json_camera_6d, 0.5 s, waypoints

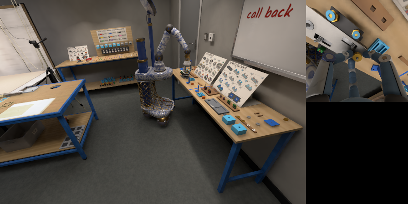R 429 -379 1646, 10 84 53, 28 49 -83, 24, tips 0 -19 146, 17 15 146, -16 -8 139. Base. Camera 1392, -9 -84 -53
{"arm": {"position": [0.429, -0.379, 1.646], "rotation": [0.955, -0.233, 0.186, 0.280, 0.489, -0.826], "gripper": 0.024, "thumb": [0.000, -0.019, 0.146], "index": [0.017, 0.015, 0.146], "middle": [-0.016, -0.008, 0.139]}, "base": [0.000, 0.000, 0.000]}

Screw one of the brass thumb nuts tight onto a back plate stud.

{"arm": {"position": [0.429, -0.380, 1.645], "rotation": [0.495, -0.509, 0.704, 0.862, 0.190, -0.469], "gripper": 0.023, "thumb": [0.000, -0.019, 0.145], "index": [0.017, 0.015, 0.146], "middle": [-0.015, -0.007, 0.140]}, "base": [0.000, 0.000, 0.000]}
